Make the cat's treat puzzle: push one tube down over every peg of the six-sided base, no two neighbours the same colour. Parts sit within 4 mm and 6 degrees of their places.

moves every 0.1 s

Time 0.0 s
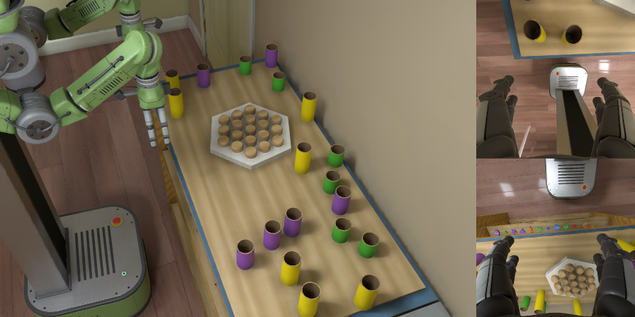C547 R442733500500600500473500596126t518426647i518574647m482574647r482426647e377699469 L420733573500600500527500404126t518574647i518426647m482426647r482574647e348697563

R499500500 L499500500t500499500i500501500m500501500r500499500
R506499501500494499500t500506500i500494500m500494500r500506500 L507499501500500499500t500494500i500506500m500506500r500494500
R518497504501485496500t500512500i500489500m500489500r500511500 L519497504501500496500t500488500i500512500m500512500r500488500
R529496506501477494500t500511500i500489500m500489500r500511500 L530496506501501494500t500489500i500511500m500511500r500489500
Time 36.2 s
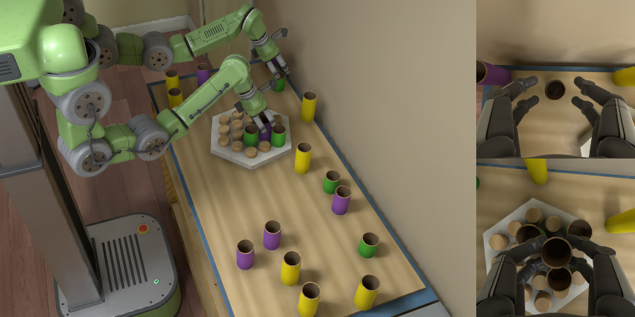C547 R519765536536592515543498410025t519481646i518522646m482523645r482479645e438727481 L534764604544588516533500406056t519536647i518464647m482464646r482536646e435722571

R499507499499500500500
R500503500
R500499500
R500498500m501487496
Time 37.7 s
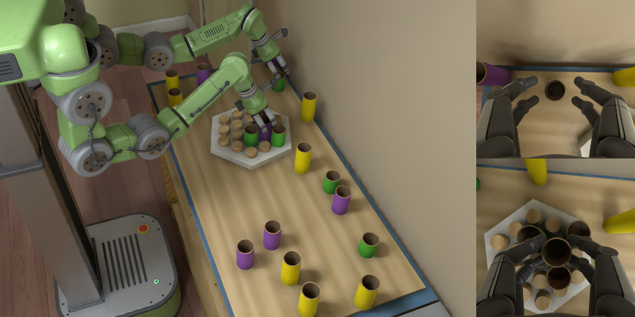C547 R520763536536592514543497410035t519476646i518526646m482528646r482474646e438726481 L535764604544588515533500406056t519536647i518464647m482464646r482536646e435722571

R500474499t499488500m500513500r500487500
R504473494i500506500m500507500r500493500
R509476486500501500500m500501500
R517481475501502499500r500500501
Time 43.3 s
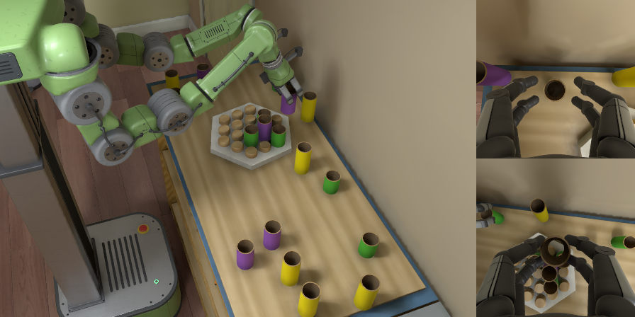C547 R536738542537591520548499412028t518477646i518521646m482523646r482477646e454711489 L535764604544588516533500406056t519536647i518464647m482464646r482536646e435723571

R481511537500496501500
R486515525501497500500
R493513512
R498510502
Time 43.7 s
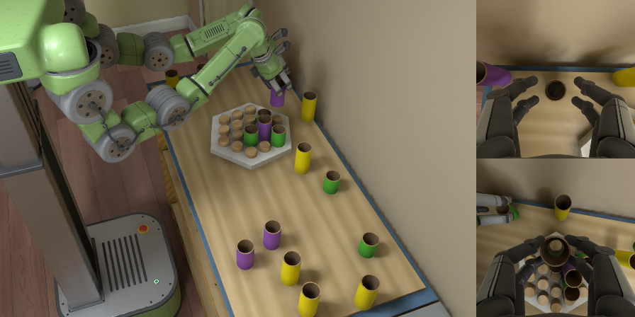C547 R530743554536591522552499415028t518477646i518521646m482523646r482477646e452713494 L535764605544588515533500406056t519536647i518464647m482464646r482536646e435723571

R499507499
R499504499500500500500
R499501499
hold
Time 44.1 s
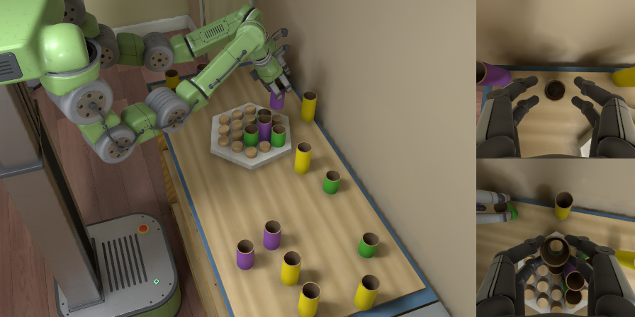C547 R530746555536591522552500415028t518477646i518521646m482523646r482477646e451714494 L535764604544588515533500406056t519536647i518464647m482464646r482536646e435723571

hold
R499502499501500499500 L499509500t500495500i500505500m500505500r500495500
R500506499502500498500 L499519501
R500514499 L499521500t500495500i500505500
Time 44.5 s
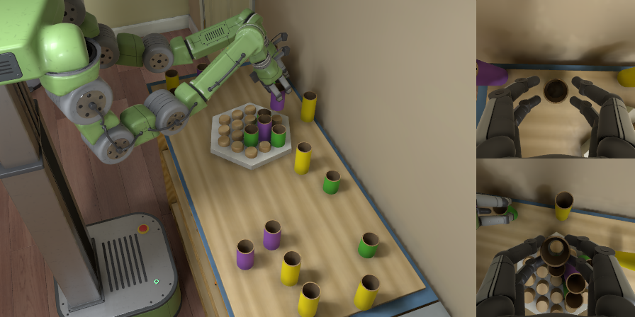C547 R530748555537590523552500415028t518477646i518521646m482523646r482477646e451716493 L535770605544589515533500406048t519532647i518468647m482468646r482532646e434724571

R499520499 L499516499501500499500t500495500i500505500m500505500r500495500
R499522499 L499511499t500495500i500505500m500505500r500495500
R499522499 L499505499t500494500i500505500m500505500r500495500
R499519499 L499502499t500494500i500505500m500505500r500495500
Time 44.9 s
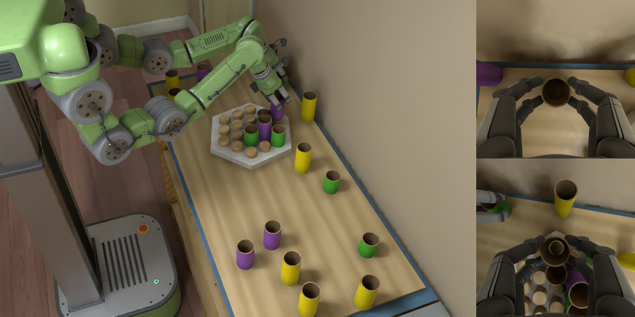C547 R530758555537590523552500415028t518477646i518521646m482523646r482477646e449720492 L535774605545588516533501406035t519525647i518474647m482473646r482527646e433726571

R498515499 Lt500494500i500505500m500504500r500496500
R498513499 Lt500494500i500505500m500504500r500496500
R499513499 L499498500t500500499i500501500m500499500r500496500
R498516498t500510497i500487496m500485496 L499496500r500495500
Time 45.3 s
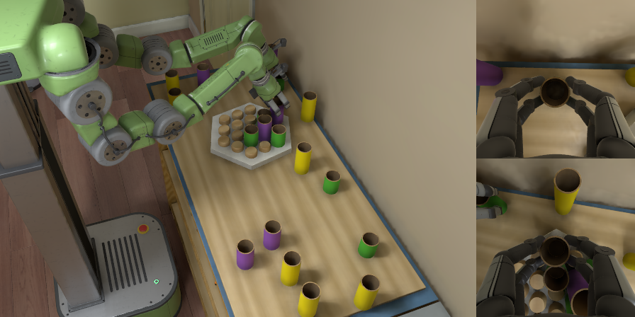C547 R530763555538590523552500415028t518477646i518521646m482523646r482477646e449723491 L534774605545588516533500406032t519523647i518475647m482474647r482523647e433726571

R498515498500500500500 L500493500t500494498i500507498m500506499r500496499
R498511499 L500487499t500490498i500513497m500512497r500491497
L500482499t500490498i500513497m500512497r500490497
R498505499 L500483500r500490497
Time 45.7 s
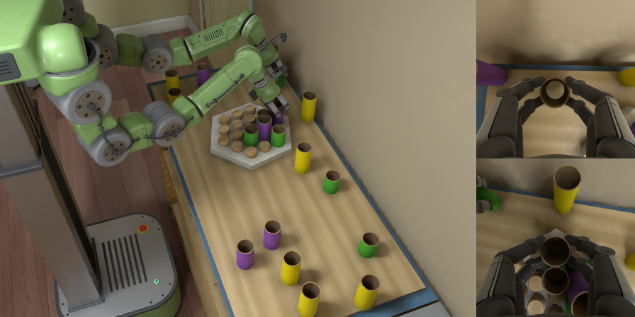C547 R530764554539589524552500415028t519477646i518521646m482523646r482477646e448724491 L534768605545588516533501406028t519521647i518477647m482476646r482522646e434725571

R499501500 L500488500
R499501500 L500493500i500512496
hold
hold
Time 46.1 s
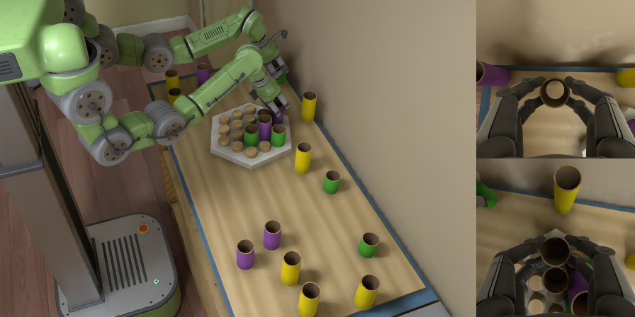C547 R530764555538589523552500415028t519477646i518522646m482523646r482477646e448723491 L535766605545588516533500406028t519521647i518477647m482476646r482522646e434724571

R499501499t500505499i500493498m500492498r500508498
R499500499t500501500i500499500m500499500r500501500
R499499499t500499500i500501500m500501500r500499500
R499499499t500499500i500501500m500501500r500499500
R499496499t500498500i500502500m500502500r500498500
R499492499t500497500i500502500m500502500r500498500 L499498499
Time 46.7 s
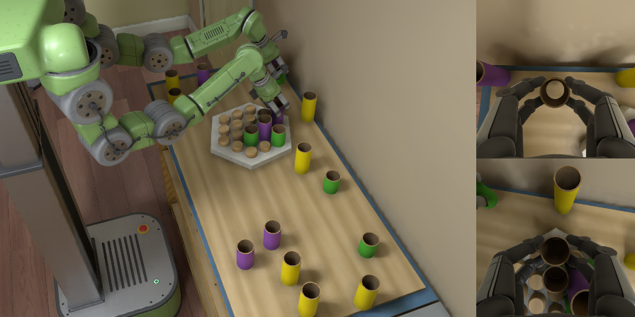C547 R530763554538590523552500415034t519474646i518525646m482525646r482475647e448723491 L535766605544588516533500406028t519521647i518477647m482476646r482522646e434724571

R499481500t500491500i500510500m500509500r500491500 L498494498
R499472498t500490500i500512500m500510500r500490500e504485502 L496489496e501499500
R502469492i500509500 L492484489500501500500
R505471483500501500500 L486480481500501501500
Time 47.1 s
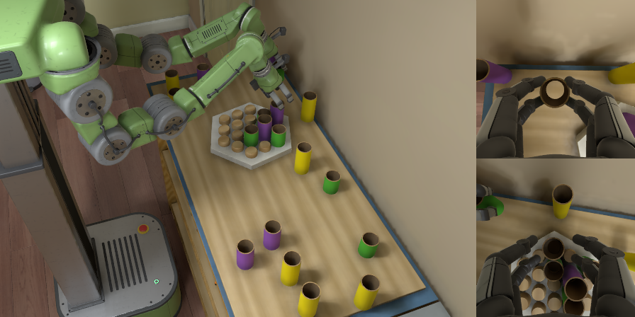C547 R531752552538590523552500415054t519465646i518535646m482535646r482465647e449718491 L532761602545588516533500405028t519521647i518477647m482476646r482522646e433724570

R509477469500502500500m500502500r500498500 L481481473500502502500
R513482458500503500500 L478483468500503502500t499490496i500513496m500513496r500488496
R515487453500503499500 L477487465t499489496i500515495m500514496r500487496
R516491453500503499500 L476490465500502502500t500488496i500516495m500515496r500486496
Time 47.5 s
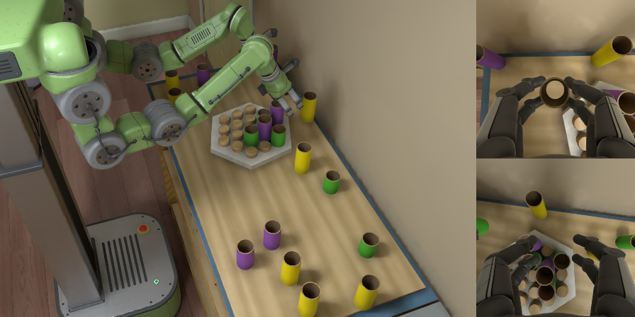C547 R537745534540589522549500413055t519464646i518536646m482536646r482464647e450717484 L523754588544589515530501404027t519520646i518477647m482476646r482521646e427727564

R516496453500503500500 L475493464500503502500
R516499453500503499500 L475497464500503502500
R515504453500503499500 L475502465500503502500r500487495
R515508455500503499500 L477506467500503502500
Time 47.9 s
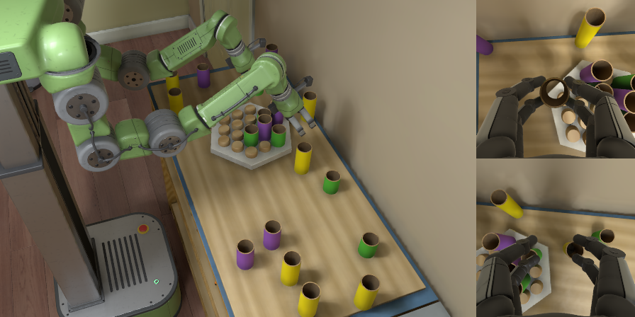C547 R545745514541589521545500411055t519464646i518536646m482536646r482464647e452718476 L513754573542590513525502403027t519520646i518477647m482476646r482521646e418731558

R511514465 L482511475
R507518477500501500500 L489516485500501501500
R503516489 L495516493t499490497i500514496m500512497r500489497
R500512498 L498512498t499492497i500511496m500510497r500492497
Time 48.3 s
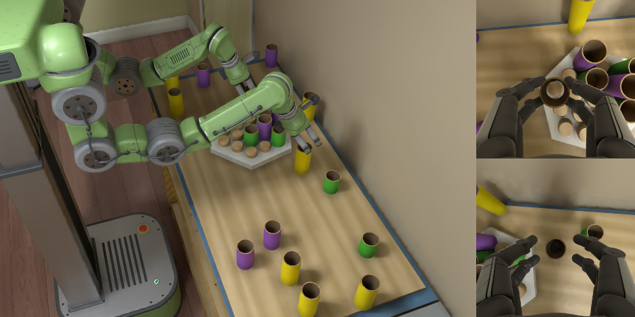C547 R548753505541589521544501410056t519464646i518536646m482536646r482464647e452721472 L509760566541590513524503403027t519520646i518477647m482476647r482521646e412734555

R499507501 L498507500499500500500
R498503500 L498504500i500511497
R498501500 L499501500
hold
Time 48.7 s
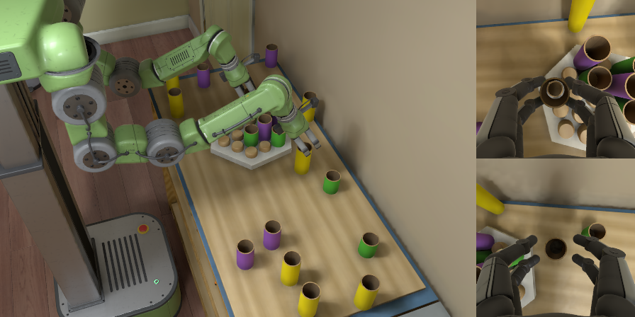C547 R548754505542589521544500410056t519464646i518536646m482536646r482464647e451722471 L509762567541590512524502403028t519521646i518477647m482476646r482522646e412735555

hold
hold
R499509500500501499500t500505500i500495500m500495500r500505500 L499502501
R499518501 L499505501501500501500
R499520501t500505500m500495500r500505500 L499509500
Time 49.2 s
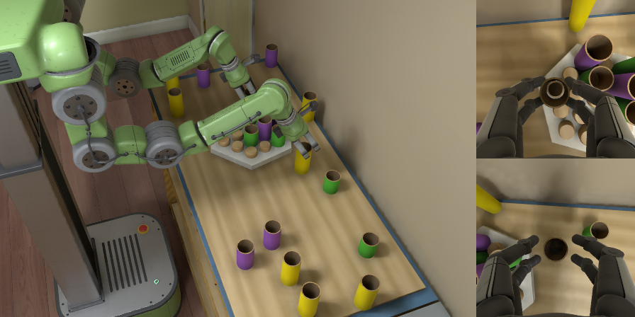C547 R548759506542588520543500410049t519468646i518533646m482533646r482467647e450724471 L509763567541590512524503403028t519521646i518477647m482476646r482522646e412735555

R499515500t500505500i500495500m500495500r500505500 L500512499
R499511499m500495500r500505500 L499514500
R499506500t500505500i500495500m500495500r500505500 L499512500
R499503500t500504500i500496500m500495500r500505500 L497515500t500490497i500513496m500512497r500490498
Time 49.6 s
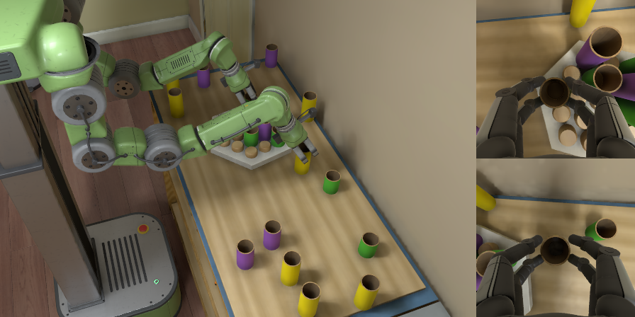C547 R548764505543588520543500410039t519473646i518528646m482527646r482473647e449726471 L509768567541590513524503403028t519520646i518477647m482476646r482522646e411737555

Rt500504500i500496500m500495500r500505500 L497515500t500489496i500515495m500513496r500489497
Rt500504500i500496500m500495500r500505500 L498511500t500488496i500516495m500515496r500487497
Rt500499500i500496500m500501500r500501500
R500497500t500502499i500497499m500496499r500504499 L498506500
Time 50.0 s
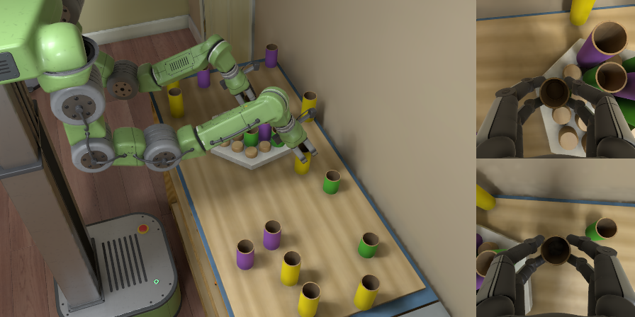C547 R548764505543588520543500410033t519476647i518525647m482525647r482476647e449726471 L509769567542590513524503403027t519520646i518477646m482476646r482521646e410737555

R500493501t500506498i500492498m500490497r500509497 L499502501
R500487501t500511497i500487496m500484495r500515495 L499501501
R499482500t500511497i500486496m500484495r500516495
R499482500
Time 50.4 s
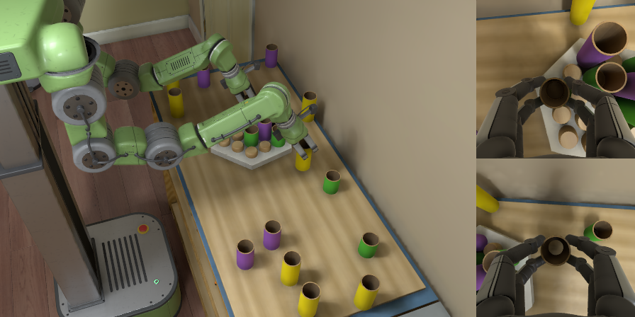C547 R548759506543588520543500410029t519477646i518523646m482523646r482478646e450725471 L509769567541590513524503403027t519520646i518477646m482476646r482521646e410737555

R499486500
R499492500
hold
hold
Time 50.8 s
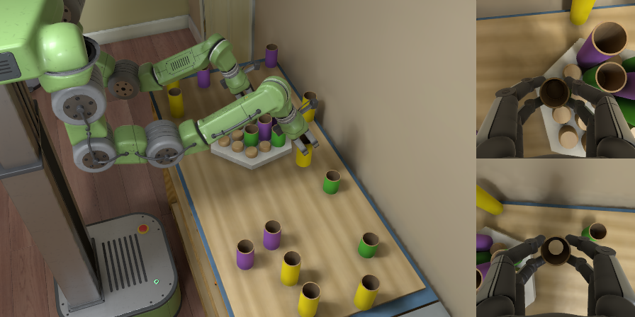C547 R548756505543588520543500410029t519478646i518523646m482523646r482478646e451723472 L509769567541590513524503403027t519520646i518477646m482476646r482521646e410737555

hold
R499496501 Lt500494498i500508498m500508498r500494498
R498491502 L499501500t500501500i500501500m500501500r500499500
R496484506 L499500500i500499500m500499500r500501500
R493480512 L499499500t500501500i500499500m500499500r500501500
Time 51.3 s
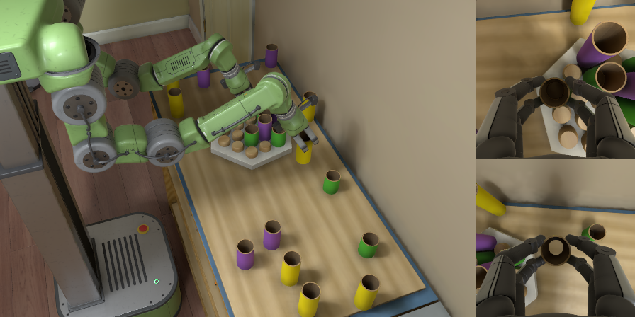C547 R547752507543588520543500410029t519478646i518523646m482523646r482478646e451722472 L509769567541591513524503403030t519522646i518475647m482475646r482523646e410737555

R491476518 L499497500t500502500i500498500m500498500r500502500
R488474523499500501500 L499492500t500503500i500498500m500498500r500503500
R486475527 L499482500t500510500i500491500m500491500r500510500
R486477528 L499473501t499512500i500489500m500488500r500512500
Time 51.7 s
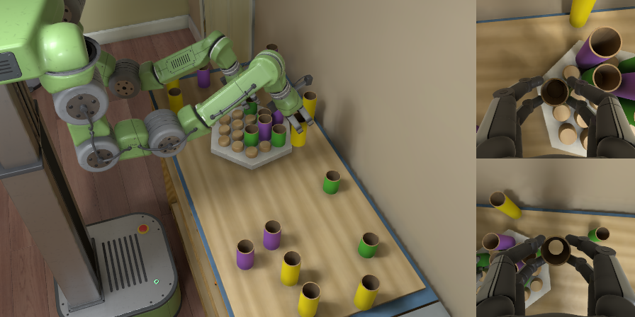C547 R543742516542589520543500410029t519478646i518523646m482523646r482478646e451718477 L509765567540591513524503403039t519526646i518472647m482471647r482527647e411736555

R486478529499500501500 L501471508t499510500i500492500m500492500
R485480530 L504474516500498500500m500497500
R485483531 L508479530500496500500
R484486532500499501500 L511483541500495499500
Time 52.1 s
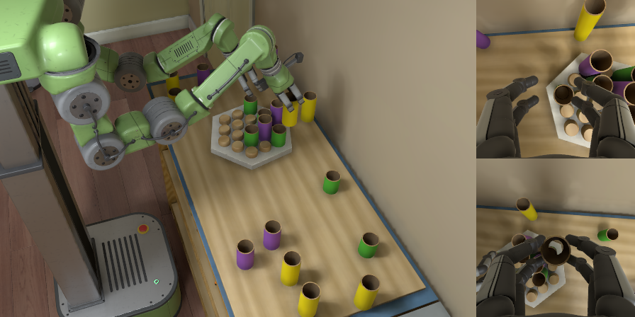C547 R536733529541589519543499410029t519478646i518523646m482523646r482478646e451713483 L511754574540591514526503404056t518536646i518464647m482464647r482536646e417731557

R485490531 L513488547500494498500
R486495527500500501500 L514491548500494498500
R489502519 L513492548500494499500
R493509511500500500500 L513494549500494499500
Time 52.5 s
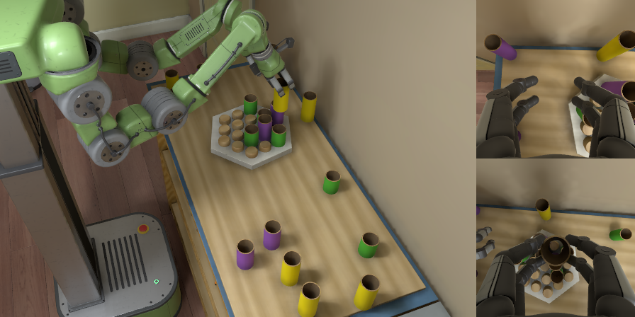C547 R531731541540590518543499410029t519478646i518523646m482523646r482478646e451711489 L517750596540590517535502406056t518536646i518464647m482464647r482536646e424726566

R497511504 L513496548500494498500
R499510500 L514497548501494498500
R499507499 L514499548501494498500
R499505499 L514501548501494498500
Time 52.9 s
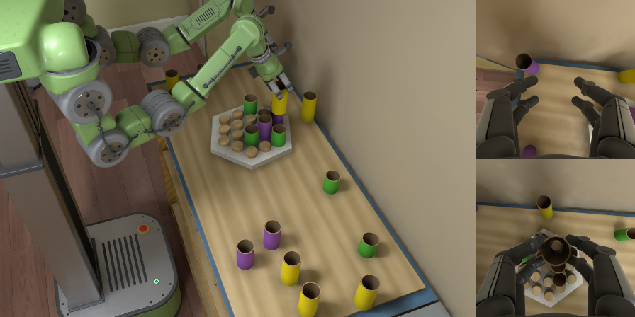C547 R530736543540590518543499410029t519478646i518523646m482523646r482478646e450713489 L523749617540589520543501410056t518536646i518464647m482464647r482536646e432720576

L513505548500494498500
L512508545500494498500
L510512535501495498500
L507515523501497498500
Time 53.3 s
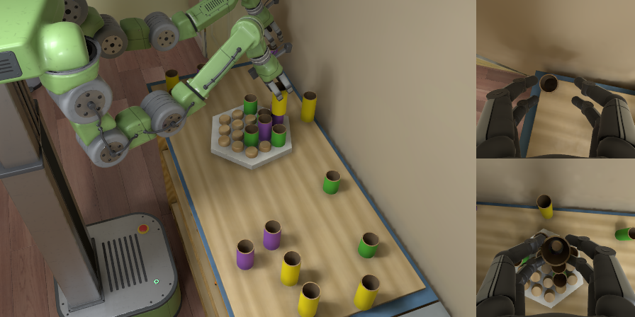C547 R530736543540590518543499410029t519478646i518523646m482523646r482478646e449713489 L529753637540589523551500414056t518536646i518464647m482464647r482536646e438713586

L503515511
L500511502
L499507498
L499503498
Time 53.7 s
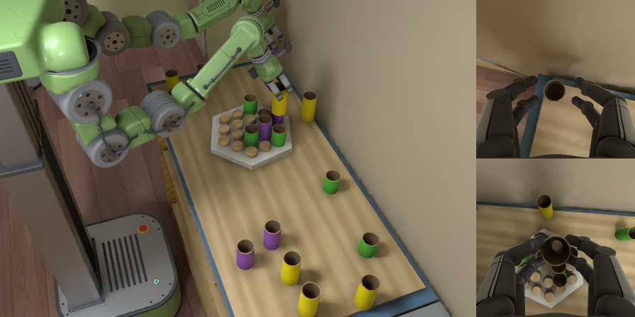C547 R530736543540590518543499410029t519478646i518523646m482523646r482478646e449713489 L530758641540588524552500414056t518536646i518464647m482464647r482536646e438714587

hold
hold
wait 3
R499499498 L499499498
hold
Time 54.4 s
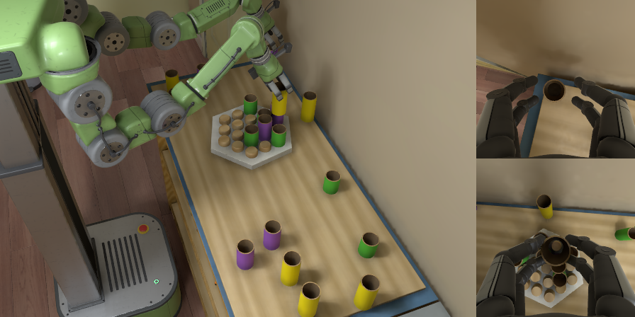C547 R530736543540590518543499410029t519478646i518523646m482523646r482478646e449713489 L530759640541588524552500414056t518536646i518464647m482464647r482536646e438714587

hold
hold
R499502499499500500500
R500507498
R500518498
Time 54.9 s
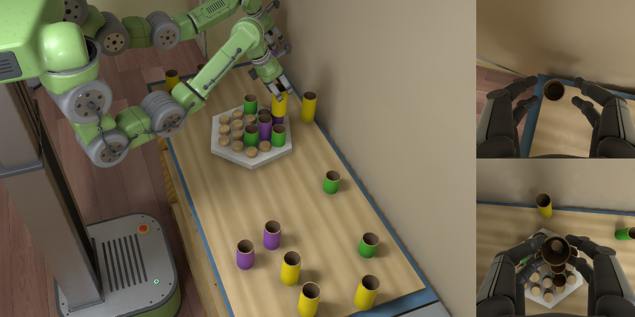C547 R530738542540590517543498410029t519478646i518523646m482523646r482478646e449714489 L530759640541588524552500414056t518536646i518464647m482464647r482536646e438714587

R499529498
R499534499
R499533499
R499524499
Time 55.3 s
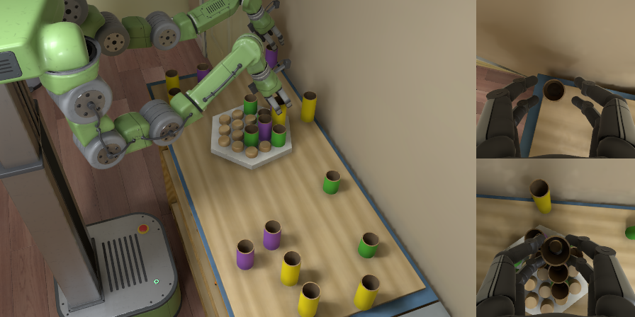C547 R531752542540590517543498410029t519478646i518523646m482523646r482478646e447720487 L530759640541588524552500414056t518536646i518464647m482464647r482536646e438714587

R499516498
R499514499
R499513499
R498515498
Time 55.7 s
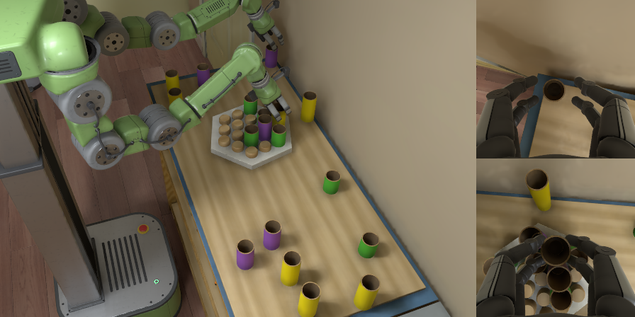C547 R530758542540590518543498410029t519478646i518523646m482523646r482478646e446723486 L530759640541588524552500414056t518536646i518464647m482464647r482536646e438714587

R498515497
R499512498
hold
R499507498
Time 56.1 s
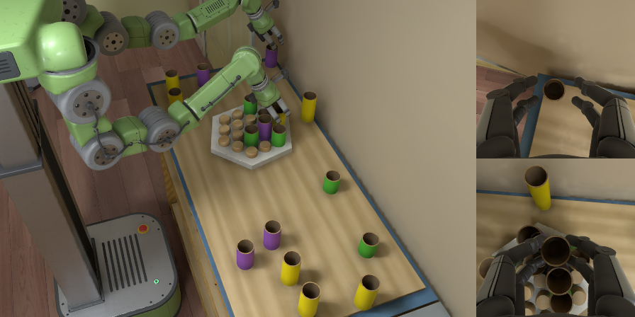C547 R530759542541589518543499410028t519478646i518523646m482523646r482478646e446724486 L530759640541588524552500414056t518536646i518464647m482464647r482536646e438714587

R499503499
R499502499
hold
hold
